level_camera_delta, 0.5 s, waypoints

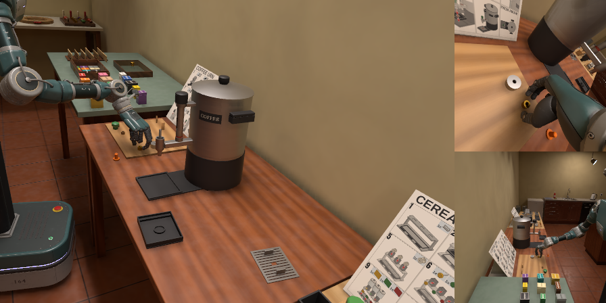R -273 622 1225, 0 100 0, 91 0 -42, 36, tips 15 21 125, 24 72 126, 6 72 125, -10 40 66, -22 39 60. Base. Camera 656, 5 45 89, 99 -12 0

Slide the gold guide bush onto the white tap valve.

R500509500500500500488t500509500i500491500m500492500r500500500l500500500 B500500500
